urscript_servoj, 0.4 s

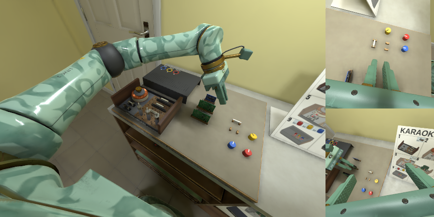R joints 95 61 -30 124 -138 127 -9, 478 -275 1179, 66 24 -71, 34 -94 0, 110. L joints 101 17 -82 79 -94 83 -64, 542 -53 973, -11 -56 -82, -98 17 1, 14. Torso joints 235. Base. Head 24 49. Camera 183 31 1265, 59 27 -76, 41 -91 0
servoj([1.6568, 1.0625, -0.5318, 2.1592, -2.4077, 2.2196, -0.1488]) # right
rq_move(0) # right
servoj([1.7683, 0.2899, -1.4306, 1.3822, -1.6488, 1.4527, -1.1172]) # left
rq_move(223) # left
set_torso([0.235])
set_base([0.000, 0.000, 0.0000])
set_head([0.4197, 0.8619])

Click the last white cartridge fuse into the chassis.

servoj([1.6563, 1.0617, -0.5308, 2.1591, -2.4069, 2.2190, -0.1484]) # right
servoj([1.7015, 0.0920, -1.4637, 1.1692, -1.6781, 1.3678, -1.1335]) # left
set_base([0.000, 0.000, -0.0004])
